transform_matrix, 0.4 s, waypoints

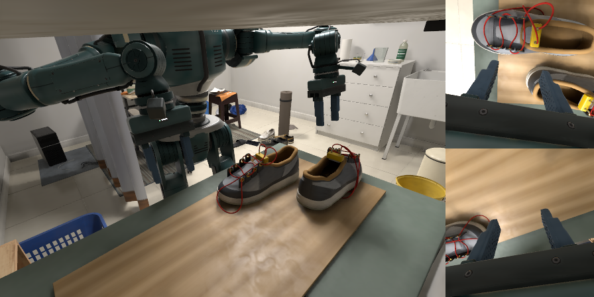R 445 -242 211, 20 2 -98, -2 -100 -3, 60. L 447 245 206, 20 0 -98, 1 -100 0, 60. Base. Camera 832 -354 447, -77 46 -45, 53 85 -6
right matrix: 0.980 -0.021 0.197 0.445 -0.026 -0.999 0.025 -0.242 0.196 -0.029 -0.980 0.211; gripper: 0.060
left matrix: 0.980 0.007 0.200 0.447 0.007 -1.000 -0.001 0.245 0.200 0.003 -0.980 0.206; gripper: 0.060
base: 0.000 0.000 0.000

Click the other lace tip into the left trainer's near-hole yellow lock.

right matrix: 0.978 -0.008 0.207 0.446 -0.011 -1.000 0.013 -0.243 0.207 -0.015 -0.978 0.211
